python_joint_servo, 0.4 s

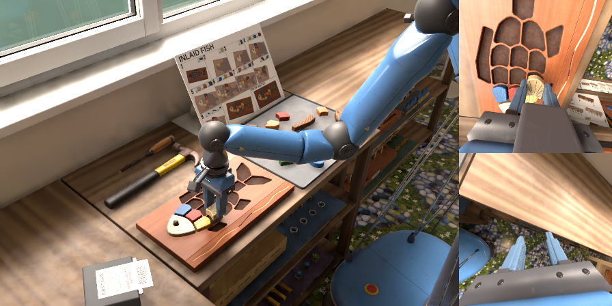R joints 12 -3 140 0 -108 120, 442 -293 200, 47 -10 -88, 64 -65 42, 42. L joints 64 23 81 0 -105 -142, 294 661 55, 0 0 -100, -98 -21 0, 33. Torso joints 609. Base. Camera -441 1143 876, 66 -47 -59, -58 -82 1
right.servo_j([0.212, -0.051, 2.442, 0.005, -1.885, 2.096])
right.gripper.move(0.042)
left.servo_j([1.123, 0.407, 1.417, -0.003, -1.825, -2.487])
left.gripper.move(0.033)
torso.move(0.609)
base.move(0.000, 0.000, 0.000)

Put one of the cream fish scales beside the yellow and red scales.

left.servo_j([1.118, 0.411, 1.379, -0.004, -1.799, -2.474])
left.gripper.move(0.000)
